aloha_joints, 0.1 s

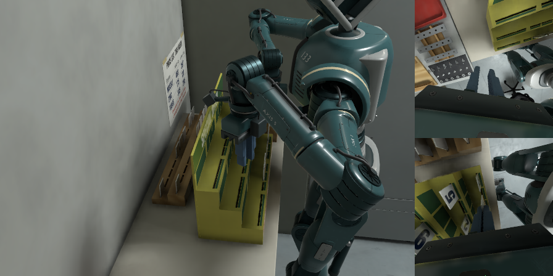R joints 87 34 -96 143 81 -82 15, 233 -76 174, -2 10 -99, -100 -8 1, 2. L joints 94 102 -58 135 117 -115 -167, 221 382 350, 0 0 -100, -43 -90 0, 20. Torso joints 489. Base. Camera 68 1135 922, 25 -79 -56, -96 -27 -6
[1.638, 1.780, -1.009, 2.354, 2.035, -2.012, -2.912, 0.18, 1.515, 0.595, -1.678, 2.497, 1.416, -1.424, 0.255, 0.02, 0.489, 0.000, 0.000, 0.000]

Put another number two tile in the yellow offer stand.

[1.638, 1.779, -1.008, 2.354, 2.035, -2.012, -2.912, 0.18, 1.508, 0.597, -1.683, 2.493, 1.405, -1.419, 0.251, 0.00, 0.489, 0.000, 0.000, 0.000]
